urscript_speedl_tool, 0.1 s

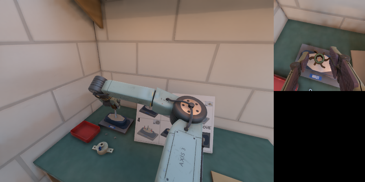R -145 379 570, 9 80 60, 99 0 -14, 47. Base. Camera 544, 0 44 90, 100 0 0

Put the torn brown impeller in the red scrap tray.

speedl(in_tool([-0.042, -0.106, -0.062, 0.10, 0.00, -0.15]), a=5)
rq_move(179)
set_base([0.000, 0.000, 0.00])
